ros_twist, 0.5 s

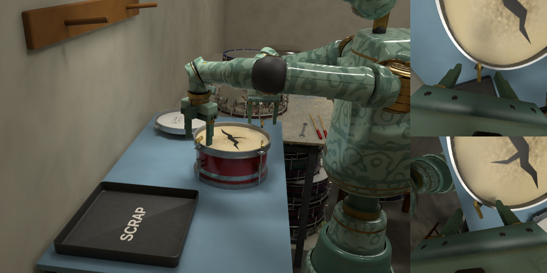R 360 -97 162, -1 -1 -100, 100 5 -1, 75. L 556 99 160, 0 -1 -100, -84 55 0, 75. Base. Camera 388 1234 649, 12 -91 -39, -99 -14 2

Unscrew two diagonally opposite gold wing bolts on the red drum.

right_twist: {linear: {x: -0.002, y: -0.006, z: -0.003}, angular: {x: -0.02, y: -0.01, z: -2.22}}
right_gripper: {position: 0.075}
left_twist: {linear: {x: -0.002, y: 0.002, z: -0.001}, angular: {x: -0.01, y: -0.03, z: -2.23}}
left_gripper: {position: 0.075}
cmd_vel: {linear: {x: 0.000, y: 0.000}, angular: {z: 0.000}}
